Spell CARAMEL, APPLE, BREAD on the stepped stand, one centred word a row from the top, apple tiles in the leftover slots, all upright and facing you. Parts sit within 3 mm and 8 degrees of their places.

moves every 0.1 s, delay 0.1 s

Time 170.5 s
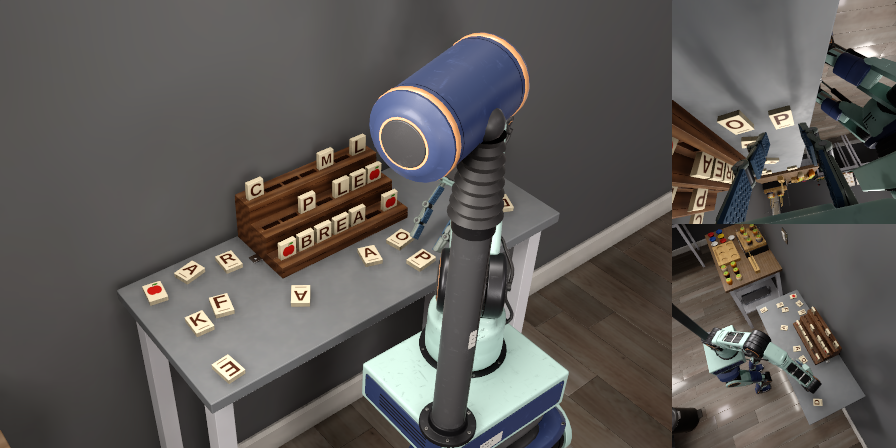C538 R552793618452574453570500429053e567683588

hold
hold
R500501500
hold
R500500500
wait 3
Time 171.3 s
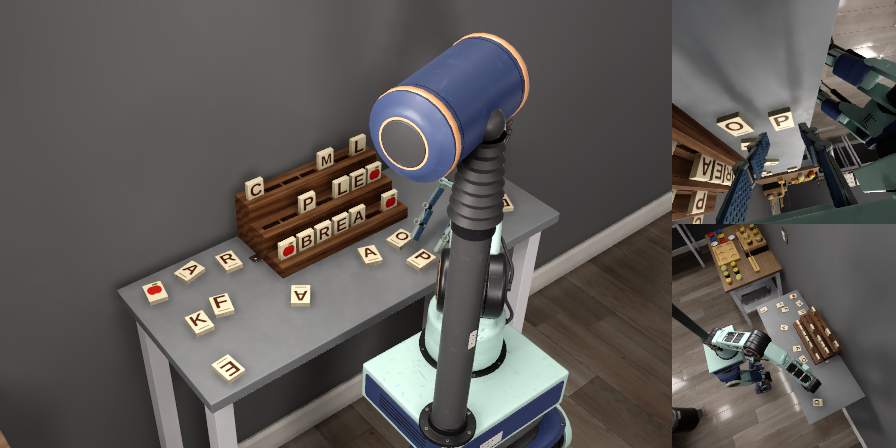C538 R552793618453575453570500429053e566683588

R500506499
R499512498499501501500
R499516499
R500516500
R500511500
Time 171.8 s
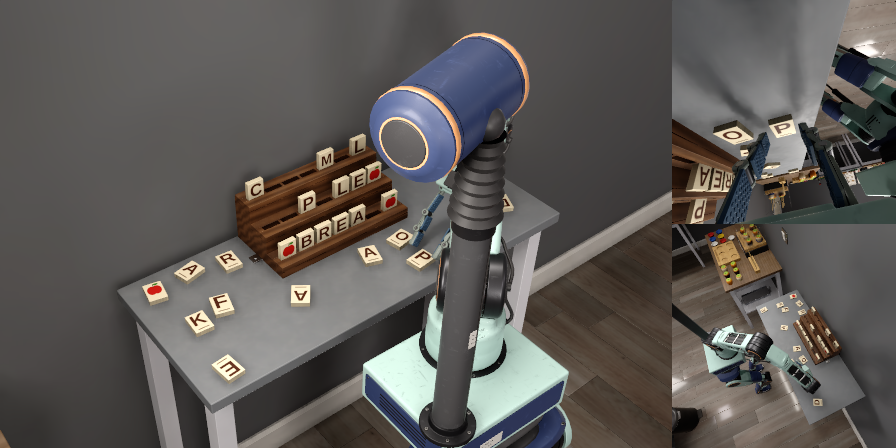C538 R552799618452574453570500428053e567686590

R500507500
hold
hold
R500500500501500500477
hold
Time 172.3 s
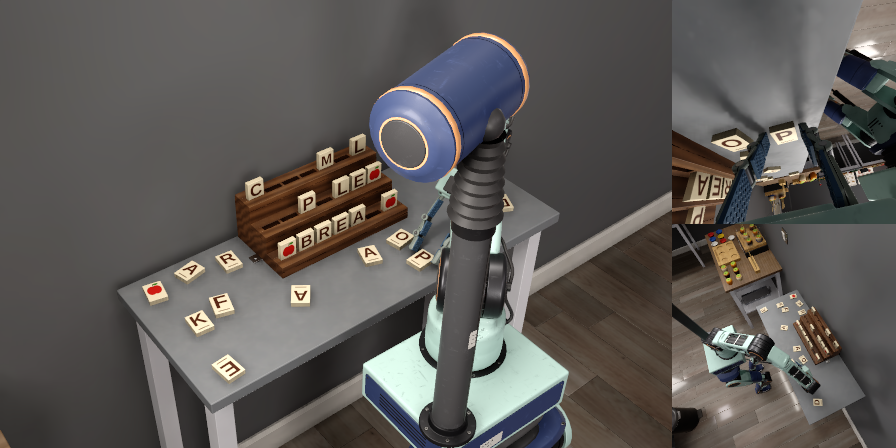C538 R552801618452574453570500428053e567688591

hold
hold
hold
hold
hold
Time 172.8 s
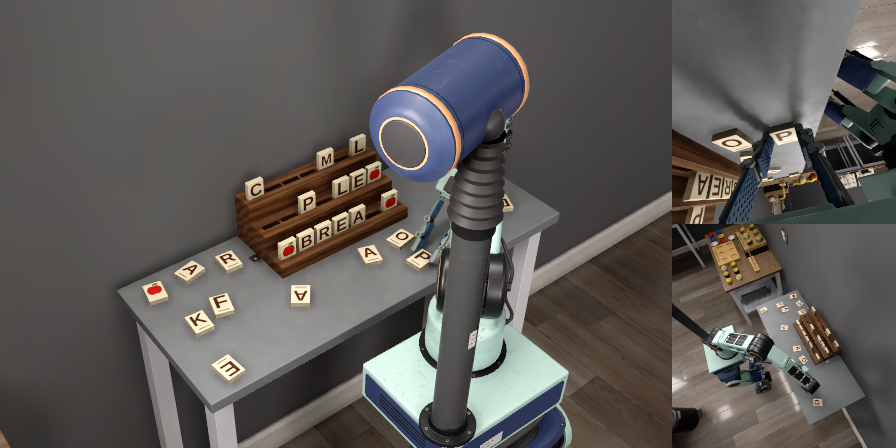C538 R552801618452574454570500428039e567688591

hold
R500494500
R499487500500500499500
R495479501503497495500
R489473503507494491500
R482472506513489485500
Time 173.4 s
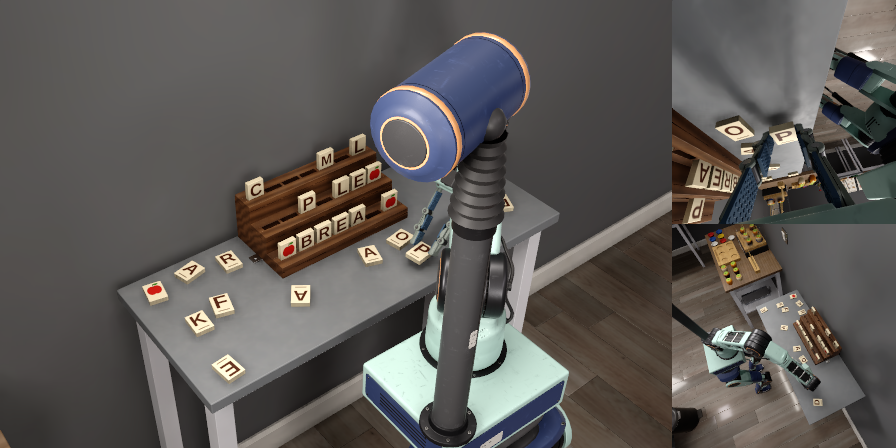C538 R551795618457578455572499430039e565683588

R476475507518484481500
R470477508520482481500
R466478510522481483500
R464479512524479486500
R462479512524478488500
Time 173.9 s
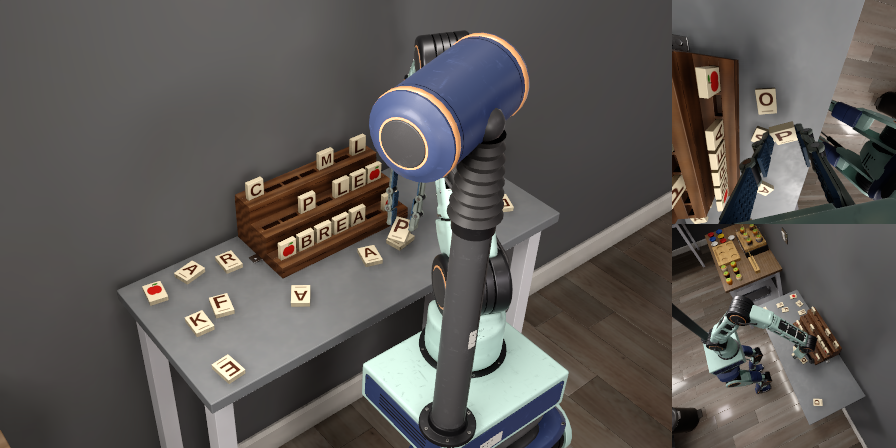C538 R535781623495598481589495454039e544662569

R462480513524478491500
R462482513525477494500
R462484513525474498500
R463486513525472500500
R469490513524472503500
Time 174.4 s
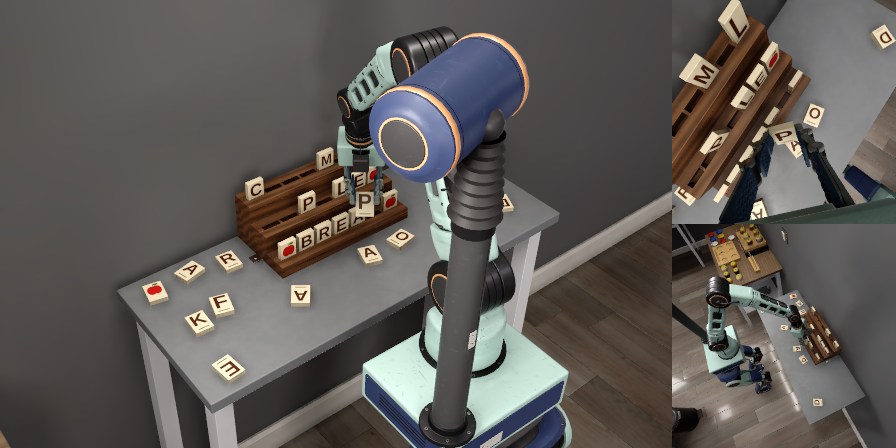C538 R516772629507597524600496491039e534650547

R473494511524471506500
R479498509522471508500
R485501509519472509500
R490504509516475510500
R493507507512479510500e517508528
